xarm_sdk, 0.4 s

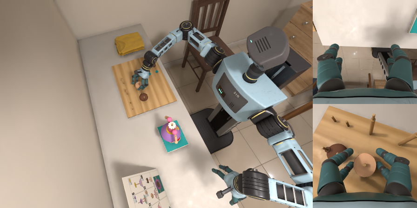R 533 -378 50, 58 21 -79, 34 -94 0, 49, tips 19 -33 131, 19 32 131, -19 35 131, -19 -35 131. L 377 361 211, 0 0 -100, 0 -100 0, 112, tips 19 66 131, 19 -66 131, -19 -66 131, -19 66 131. Base. Camera 635 244 945, -16 -43 -89, -92 39 -2
right.set_servo_cartesian([533.0, -378.0, 49.8, -179.9, -38.1, 20.0])
right.set_gripper_position(374)
right.move_thumb(18.6, -33.0, 131.1)
right.move_index(18.6, 32.4, 130.7)
right.move_middle(-18.6, 34.5, 131.0)
right.move_ring(-18.6, -34.5, 131.1)
left.set_servo_cartesian([376.9, 360.9, 211.0, -179.9, 0.1, 0.0])
left.set_gripper_position(850)
left.move_thumb(18.6, 66.1, 131.0)
left.move_index(18.6, -66.1, 131.0)
left.move_middle(-18.6, -66.1, 131.0)
left.move_ring(-18.6, 66.1, 131.0)
base.move(0.0, 0.0, 0.0)

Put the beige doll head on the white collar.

right.set_servo_cartesian([533.0, -377.9, 80.0, -179.9, -38.1, 20.0])
right.set_gripper_position(380)
right.move_thumb(18.6, -33.2, 131.0)
right.move_index(18.6, 33.0, 130.7)
right.move_middle(-18.6, 31.6, 131.0)
right.move_ring(-18.6, -31.5, 131.1)
left.set_servo_cartesian([376.9, 361.1, 210.9, -180.0, 0.1, 0.0])
base.move(-0.1, -0.1, 0.0)
